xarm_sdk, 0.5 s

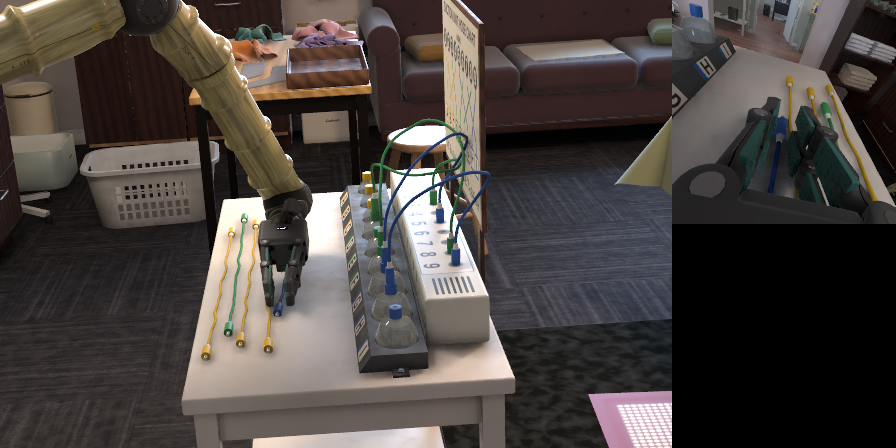R 728 -248 833, -36 -88 -32, -92 38 0, 21. Base. Camera 302 -1841 1515, 30 90 -33, 94 -33 -6
arm.set_servo_cartesian([727.9, -248.4, 833.2, -179.4, -71.0, -113.0])
arm.set_gripper_position(157)
base.move(0.0, 0.0, 0.0)

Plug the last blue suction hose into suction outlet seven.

arm.set_servo_cartesian([721.2, -263.9, 827.7, -179.6, -71.0, -112.8])
arm.set_gripper_position(0)
base.move(0.1, 0.0, 0.0)
